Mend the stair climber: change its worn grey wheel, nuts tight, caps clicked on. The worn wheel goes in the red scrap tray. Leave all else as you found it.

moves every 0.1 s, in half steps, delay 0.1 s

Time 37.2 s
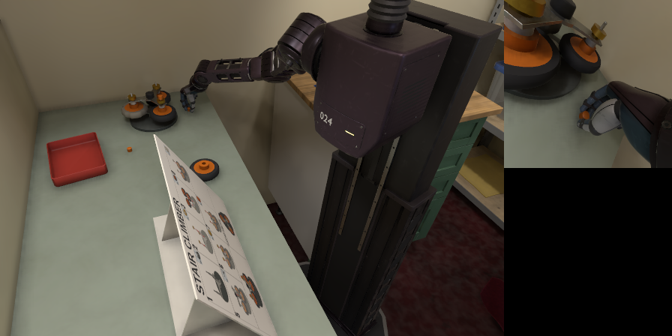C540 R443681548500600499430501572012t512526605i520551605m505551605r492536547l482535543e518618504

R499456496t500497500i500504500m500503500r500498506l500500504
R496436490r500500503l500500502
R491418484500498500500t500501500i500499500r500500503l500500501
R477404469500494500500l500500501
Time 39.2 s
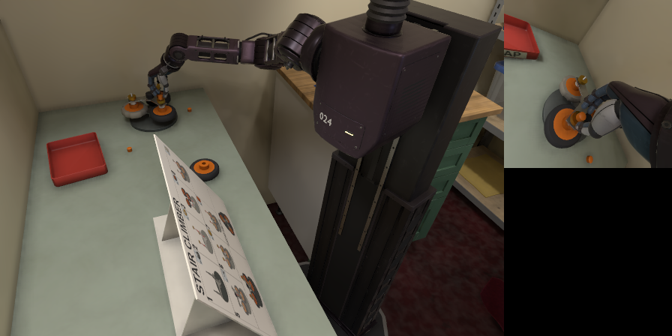C540 R424653525500600500413500550022t512522605i520557605m505557605r492534556l482533550e512610508

R500508497t500505500i499495500m500495500
Rt500505500i499495500m500495500
Rt500504500i500495500m500495500
R500500497i500499500m500498500
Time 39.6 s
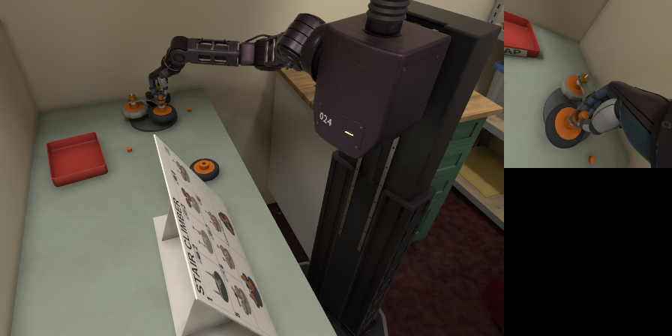C540 R424655525500600500413500550010t513528605i520551606m505550605r492534556l482533550e512610507

R500500497t501508497i499496498m500497498r500500499
Rt502515494i498493497m500494496r500500498l500500498
R500498497t502520491i498490496m500491495r500500497
R500494497t502519492m500492496l501500498
R500492497i498489496r500500498l501501498
R499490499r500500498
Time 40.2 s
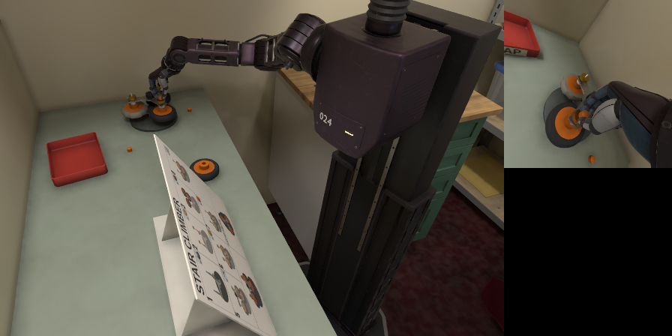C540 R424655525500600500414500550007t513530604i520550605m505549605r492533553l483533548e512610507

R497488497r500500498l500500498
R499486496
R500494497m499492496r500500498l500500498
R501496499
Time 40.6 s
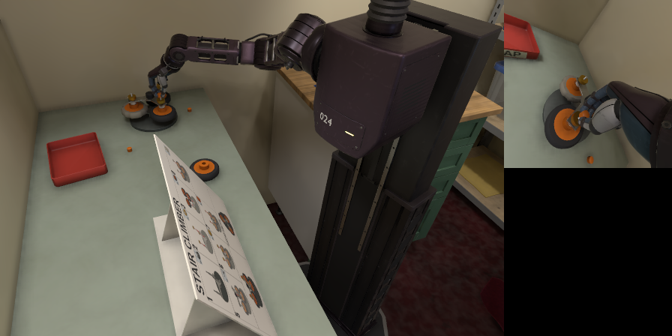C540 R424653524500600500413500550006t512531604i519549605m505549604r492533551l482533546e512610508

R501496499
R500488497r500501498l500501499
R500482497
R500484497
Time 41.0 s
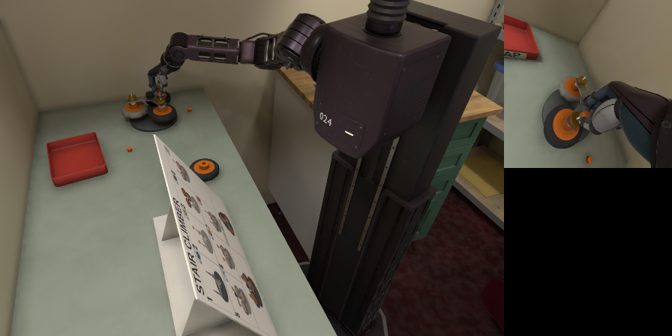C540 R424652525500600500413500550006t512531604i519549605m504549604r492534548l482534544e512610508

hold
Rr499501499l500501499
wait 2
R505498506500510500500t502516494i499490496m500493497r500501500
R515496516500522500500t502514495i499491497
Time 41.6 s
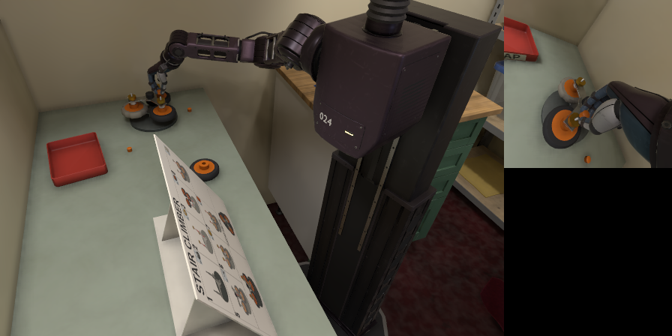C540 R424651525500600500413500550006t512531604i519549605m504549604r491535547l482535543e512609508

R530502538500530500500t502513495i499492497m500494497e513502502
R542512557500532500500t502512496m501495498e521504502
R558528577500530500500e530510500
R567542590500530500500t502511496m500496498e533514497
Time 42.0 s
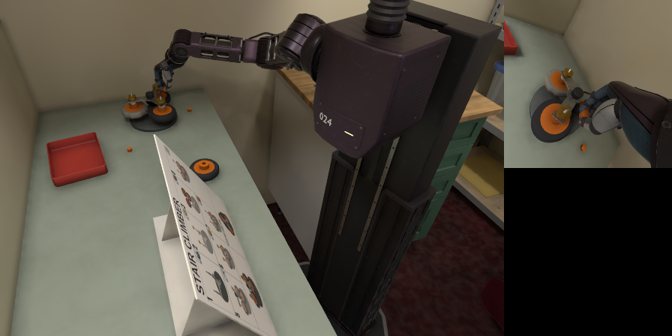C540 R429651532500600500424500565005t512531604i521549605m505548604r492536547l482535543e515610508

R571556595500528500500t503512496e528514495
R566566589501524499500
R555576574501518499500t503511496
R543580558503512500500
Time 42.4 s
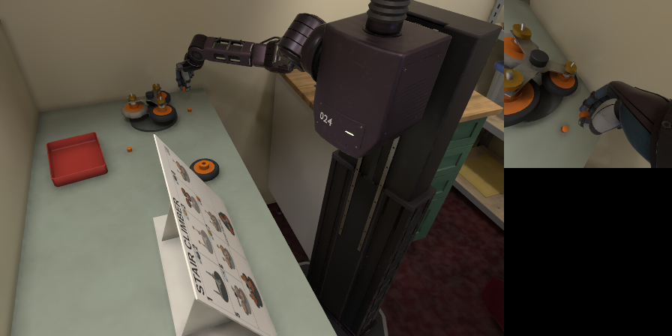C540 R443662551500600499438501578006t512531604i521549605m505548604r492536547l482535543e521612507

R527572535503508500500
R516562518
R504546504
R501532499
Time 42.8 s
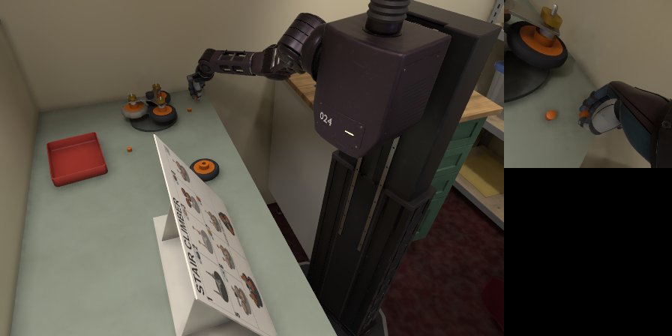C540 R449677560500600499443501582006t512530604i521549605m505548604r492536547l482535543e518617505

R500516497
R500510497
hold
hold
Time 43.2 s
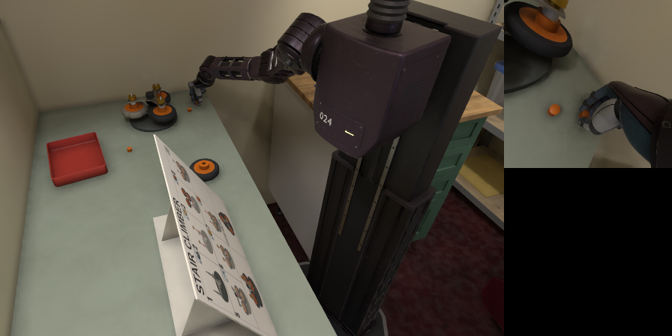C540 R449682560500600500443500582006t512530604i521549605m505548604r492536547l482535543e516618503

Rt502509497i498495498m500497499
Rt501503500i499498500m500499500
Rt500499500i500501500m500501500
Rt500497500i501503500m500503500
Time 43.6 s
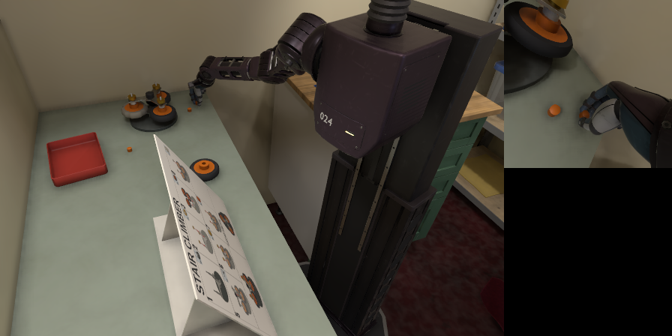C540 R449682560500600500443500582006t512530604i520549605m505549604r492536547l482535543e516618503

R500498497t500495500i501505500m500505500
R502492496t501493500i500508500m500507500r500500501l500499503
R502482496t501493500i499507500m501506500r500498505
R502474496t501496500i499503500r500499504l501498505
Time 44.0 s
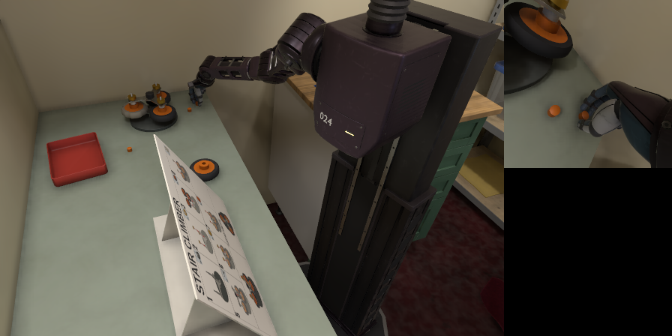C540 R449681560500600500443500582016t512525604i521554605m505554604r492536547l482535543e516618503

R500480497m500501501l500500503
R500490497t500500501m500500501r500500502l500500502
Rl500500501
Rr500500502l500500501
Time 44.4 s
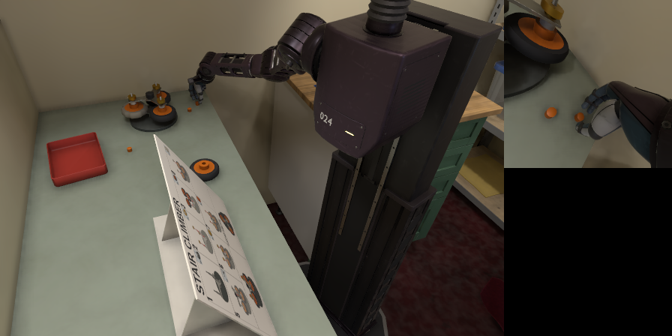C540 R449678560500600500443500582024t513521604i520557605m505557605r492534552l482534548e518617504

Rr500500502l500500501
R500492497
R500480497e496480501
R500462497r500500501e496462501
R499450496e496452501
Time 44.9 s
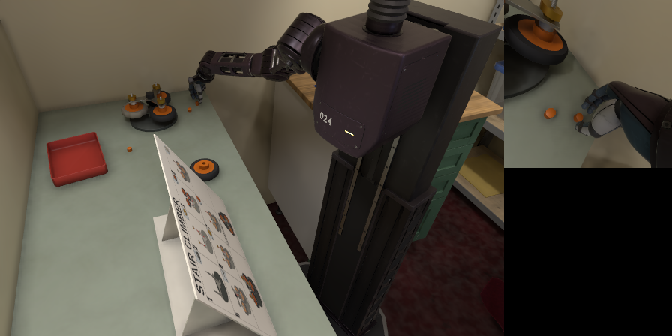C540 R450676560500600500443500582023t513521605i520557605m505557605r492534554l482534549e518616505

R499450496e497454500
R500456497e494456500
R500470497e492466497
hold
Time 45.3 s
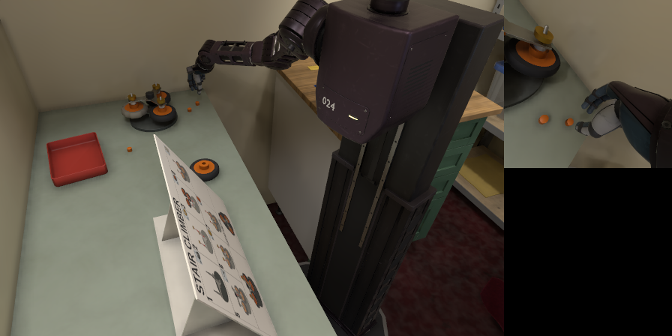C540 R449667560500600500443500582023t513521605i520557605m505557605r492534555l482534549e518606505

hold
hold
hold
hold
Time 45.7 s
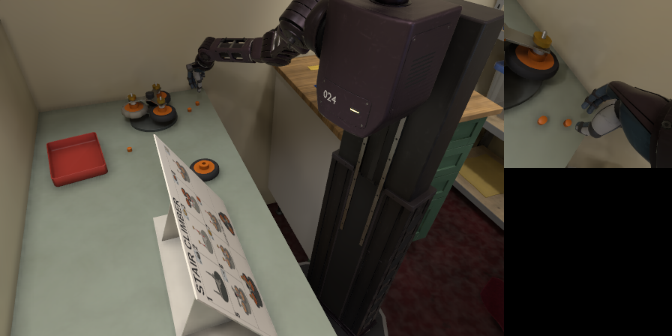C540 R449666560500600500443500582023t513521605i520557605m505557605r492534555l482534549e518604504

R496488490500494500500t500495500i500505501m500505500
R488476481500486500500
R477468464500480500500i500504500
R465466448500476500500
R451464426500476500500
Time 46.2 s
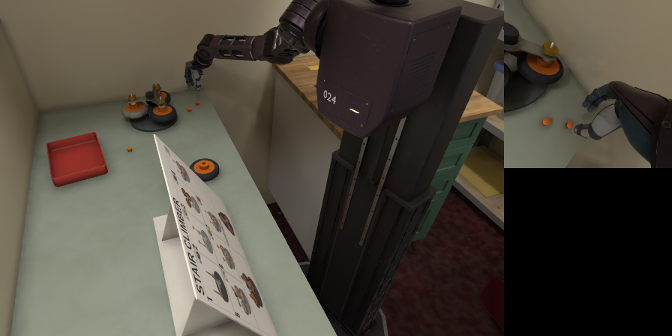C540 R447662557500600500436500577032t513517605i520562606m505562605r492534555l482534549e519603505

R438460413500476500500
R433462404500478500500
R433466404499480501500
R441472416499484501500e466494499
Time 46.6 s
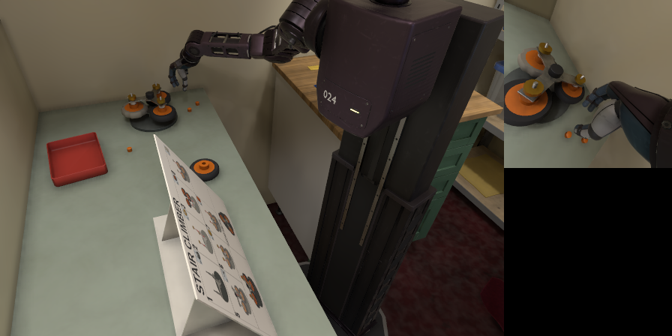C540 R436655541500600500425500566033t513517605i520562605m505562605r492534555l482534549e518603506

R452476430500488500500
R465484448499490499500
R475488464
R487494480
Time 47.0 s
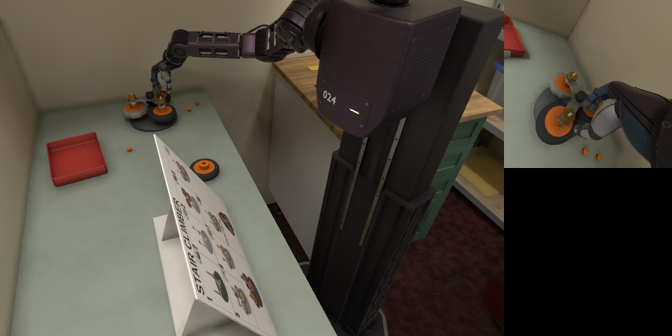C540 R426650527500600500419500558033t513517605i520562605m505562605r492534555l482534549e512602505

hold
hold
hold
hold
hold
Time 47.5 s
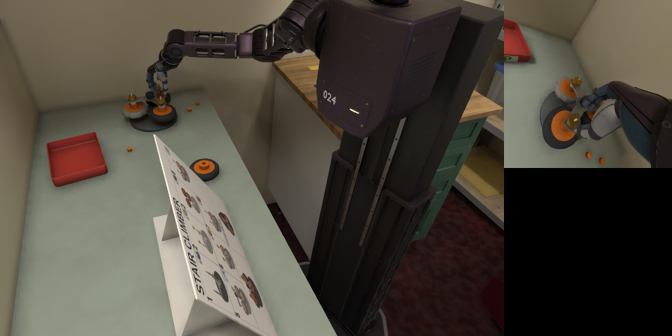C540 R424650525500600499418501558033t513517605i520562605m505562605r492534555l482534549e511602505

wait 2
Re498512491
R500498500501498501500e495536474
Re490556457
R500500497500500500500e484560447
Re477556442
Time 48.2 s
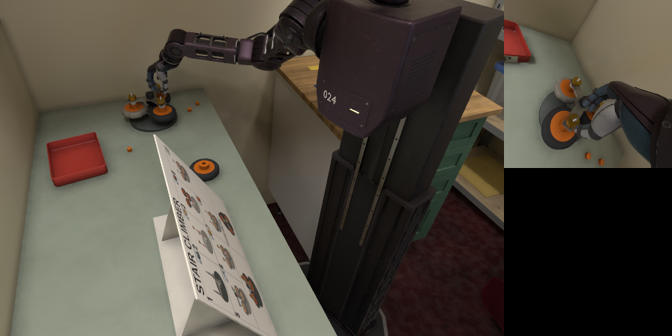C540 R424650525500600500418500557033t513517605i520562605m505562605r492534555l482534549e510608500

Re473550441
Re467544438
Re461536438
Re465526448
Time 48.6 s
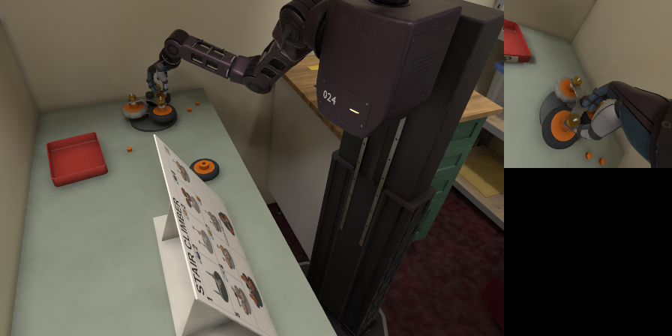C540 R424650525500600499418500557033t513517605i520562605m505562605r492534555l482534549e505619488

R502500496
hold
hold
hold
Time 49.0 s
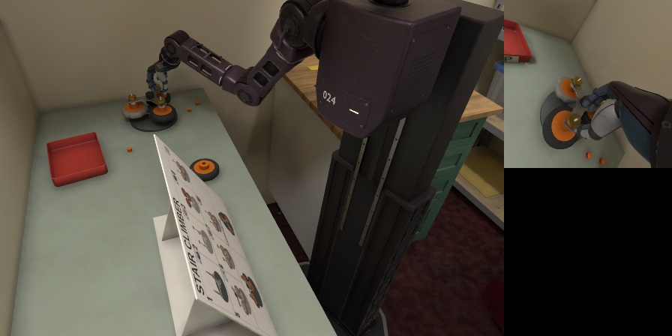C540 R424650525500600499418500557033t513517605i520562605m505562605r492534555l482534549e501622482

hold
R499508499500522500500
R499518499500544500500
R500530497500556500500
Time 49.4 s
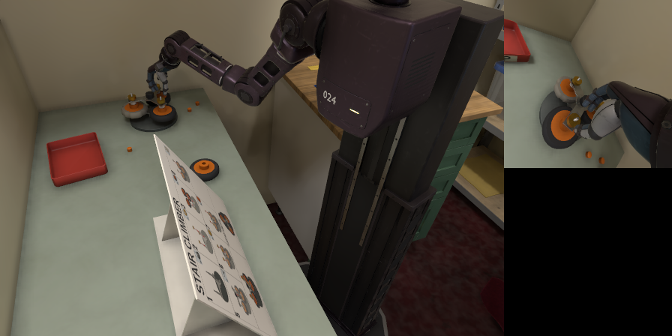C540 R424650525500600499421500561033t513517605i520562605m505562605r492534555l482534549e501623481

R500534497501558499500
R502530496501558499500
R500520497503558500500
R500510497503560500500e453490464
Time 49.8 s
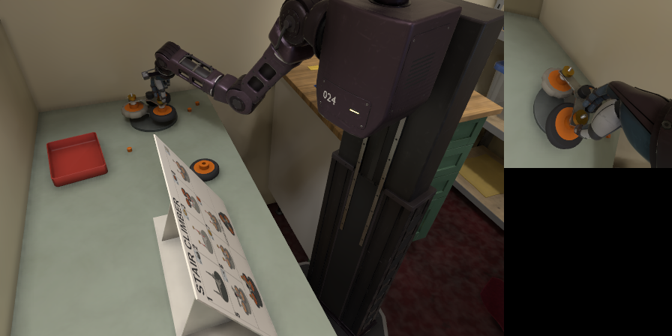C540 R424657525500600499451501587033t513517605i520562605m505562605r492534555l482534549e495625473

R500506497500554500500t500507500i500495500m500495500l501499501e446484460
R500502497500534500500
Rt500507500i500495500m500495500e477494481
R503498497501502499500t500501500i500495500m500495500
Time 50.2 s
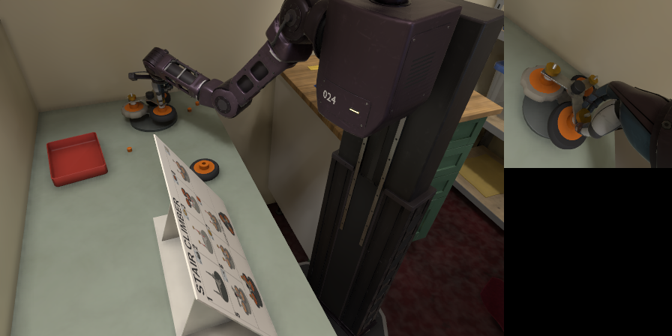C540 R424659525499600499484501599025t513521605i520559605m505558605r492534555l482533550e486623466

R501498499500492500500t501508498i499497499m500497499
R501500499500452500500t501517494i499494498m500493497r500500498l500500498
R501500499500404500500t502525490i498490497m499489495
R503498500500376500500t502526489i499490496m499488494r500500498l501500498
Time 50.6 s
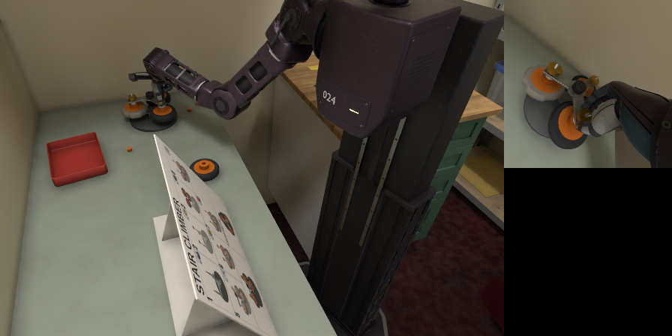C540 R423659525500600499473501596019t513524605i520555605m505556605r492534555l482533550e487624465

R503498503500370500500t502526489i499488496m500487494r500500498l501500498
R503498503499370501500t501526489r500500498
R501496501499370501500t500526489r500500498l500500498
R500496500499370501500t499526489i498489497r500500498l500500498
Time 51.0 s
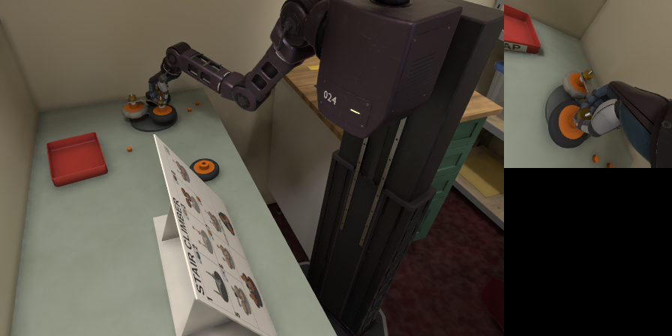C540 R424659525501600500409501542017t515525604i520555604m505555604r492534552l483533547e500623480

R500496500498378504500
R500496500498420504500m499488495r500500498l500500498e460430545
hold
Ri498489496r500501498l500501499
